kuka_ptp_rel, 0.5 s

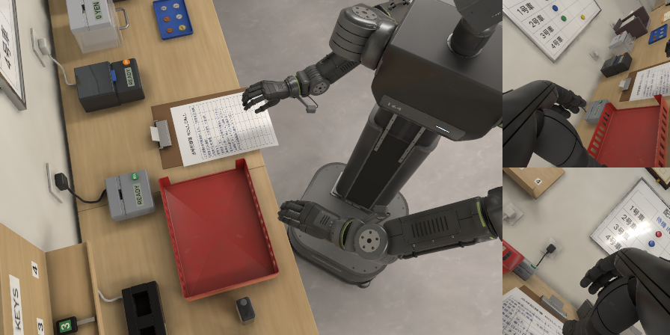R joints -64 -14 27 120 34 30 -11, 148 -417 106, 57 -51 -64, 48 -43 77, 42, tips 13 12 105, 17 66 106, 3 67 105, -11 67 102, -24 68 92. L joints 126 2 -141 95 -135 -30 -111, 451 -123 324, -5 -30 -95, 4 95 -30, 81, tips 13 11 103, 18 -89 104, 4 -89 105, -11 -90 102, -24 -88 86. Torso joints 918. Camera 801 -80 1313, -37 -19 -91, -49 87 2

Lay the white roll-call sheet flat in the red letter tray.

R: PTP_REL {A1 4.81, A2 5.60, A3 -13.55, A4 -19.55, A5 9.08, A6 27.09, A7 -8.84}
R: GRIP(42.0)
L: PTP_REL {A1 -4.77, A2 -1.72, A3 -4.17, A4 -23.23, A5 -16.24, A6 -17.46, A7 16.67}
